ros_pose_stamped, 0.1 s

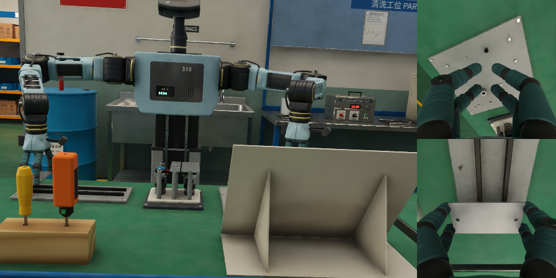R 397 -406 46, 0 0 -100, 100 0 0, 99, tips 18 -57 131, 19 58 131, -19 58 131, -19 -57 132. L 462 374 126, 0 0 -100, 92 -40 0, 13, tips 18 15 132, 19 -15 131, -19 -15 131, -19 15 131. Base. Camera 1563 62 415, -98 4 -19, 4 100 5
right_pose: {position: {x: 0.3972, y: -0.4058, z: 0.0462}, orientation: {x: -0.706, y: -0.708, z: 0.001, w: 0.000}}
right_gripper: {position: 0.0990}
right_thumb: {thumb_x: 0.0185, thumb_y: -0.0570, thumb_z: 0.1314}
right_index: {index_x: 0.0186, index_y: 0.0582, index_z: 0.1314}
right_middle: {middle_x: -0.0186, middle_y: 0.0580, middle_z: 0.1314}
right_ring: {ring_x: -0.0186, ring_y: -0.0574, ring_z: 0.1320}
left_pose: {position: {x: 0.4617, y: 0.3738, z: 0.1257}, orientation: {x: -0.836, y: -0.548, z: 0.000, w: 0.001}}
left_gripper: {position: 0.0133}
left_thumb: {thumb_x: 0.0184, thumb_y: 0.0149, thumb_z: 0.1316}
left_index: {index_x: 0.0186, index_y: -0.0145, index_z: 0.1313}
left_middle: {middle_x: -0.0186, middle_y: -0.0146, middle_z: 0.1310}
left_ring: {ring_x: -0.0186, ring_y: 0.0148, ring_z: 0.1314}
base: {forward: 0.0000, left: 0.0000, turn_left: 0.000}

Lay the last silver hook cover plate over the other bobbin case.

right_pose: {position: {x: 0.4021, y: -0.3502, z: 0.0656}, orientation: {x: -0.706, y: -0.708, z: 0.001, w: 0.000}}
right_gripper: {position: 0.0842}
right_thumb: {thumb_x: 0.0185, thumb_y: -0.0459, thumb_z: 0.1331}
right_index: {index_x: 0.0186, index_y: 0.0402, index_z: 0.1339}
right_middle: {middle_x: -0.0186, middle_y: 0.0394, middle_z: 0.1340}
right_ring: {ring_x: -0.0186, ring_y: -0.0404, ring_z: 0.1344}
left_pose: {position: {x: 0.4617, y: 0.3743, z: 0.1253}, orientation: {x: -0.836, y: -0.548, z: 0.000, w: 0.001}}
left_gripper: {position: 0.0128}
left_index: {index_x: 0.0186, index_y: -0.0141, index_z: 0.1305}
left_middle: {middle_x: -0.0186, middle_y: -0.0148, middle_z: 0.1312}
left_ring: {ring_x: -0.0186, ring_y: 0.0147, ring_z: 0.1315}
base: {forward: -0.0001, left: -0.0001, turn_left: 0.000}
